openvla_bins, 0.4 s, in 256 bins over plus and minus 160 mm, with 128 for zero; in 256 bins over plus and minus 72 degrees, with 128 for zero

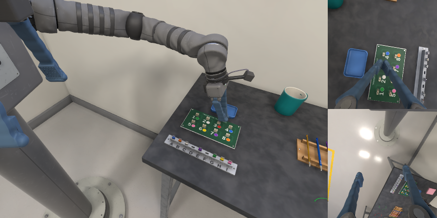R -189 -12 256, -3 72 70, -6 -70 72, 124. L 220 30 632, 31 79 52, -47 60 -64, 0. Camera 1364, 3 -72 -69

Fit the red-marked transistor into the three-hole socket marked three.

128 128 128 128 128 128 255 129 125 125 128 128 128 29
